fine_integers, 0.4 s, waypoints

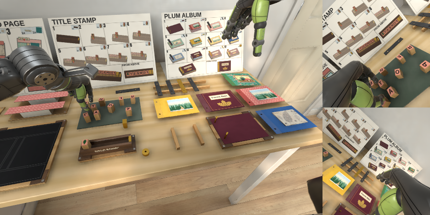R 420 -327 278, 0 0 -100, 100 0 0, 96, tips 15 -12 123, 21 106 124, 4 106 125, -13 107 122, -28 104 102. L 551 106 70, 0 -1 -100, -98 21 0, 16, tips 15 -25 124, 15 -69 126, 7 -43 74, -10 -40 66, -22 -39 59. Base. Camera 101 -24 416, 70 -21 -68, -28 -96 0
42021,-32664,27811,-22213,-22197,9,9600,1495,-1202,12307,2111,10563,12425,395,10631,12533,-1254,10666,12163,-2815,10435,10224,55106,10588,7003,19657,-24428,106,1638,1483,-2461,12445,1528,-6889,12558,663,-4310,7372,-992,-4004,6578,-2163,-3901,5913,0,0,0

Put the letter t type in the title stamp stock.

42030,-32680,27769,-22210,-22194,3,9600,1492,-1200,12307,2112,10562,12425,393,10631,12533,-1256,10666,12164,-2816,10434,10224,57379,10414,6110,22273,-22085,-71,1672,1475,-2416,12450,1514,-6952,12555,659,-4319,7393,-993,-4008,6593,-2146,-3941,5902,-3,-5,-2
